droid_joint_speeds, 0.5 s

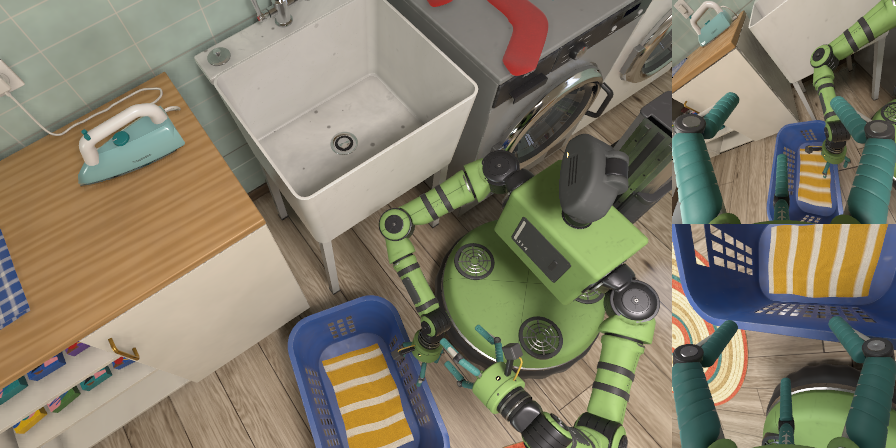R joints 71 19 -101 97 -131 62 72, 490 26 366, 34 22 -91, 32 -94 -10, 102. L joints 74 37 -26 95 -63 82 -27, 470 70 855, 4 -95 -32, -100 -3 -3, 102. Torso joints 294. Camera 700 152 1863, -16 -40 -90, -83 55 -9

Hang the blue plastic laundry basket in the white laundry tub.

[-0.15, -0.09, -0.05, -0.13, -0.16, -0.07, 0.06, 0.13, 0.00, 0.00, 0.00, 0.00, 0.00, 0.00, 0.00, 0.00, 0.000]
